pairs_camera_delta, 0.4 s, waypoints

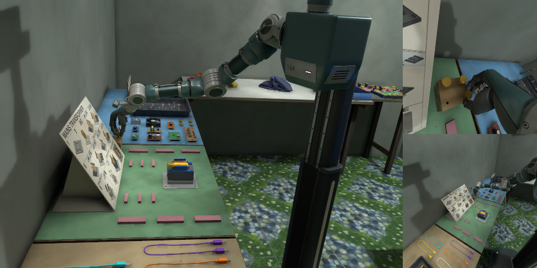R -369 -7 1547, -7 93 36, -80 -27 54, 18, tips 15 31 124, 23 64 125, 6 64 125, -10 40 62, -21 39 57. Base. Camera 644, 7 -93 -35

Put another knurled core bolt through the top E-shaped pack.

position x=+0 y=-4 z=-1 grip=-15 thumb thumb_x=+1 thumb_y=+10 thumb_z=-3 index index_x=-1 index_y=-5 index_z=-1 middle middle_x=+0 middle_y=-6 middle_z=-2 ring ring_x=+0 ring_y=+1 ring_z=-5 little little_x=+0 little_y=+1 little_z=-4 | base forward=+0 left=+0 turn_left=+0.0
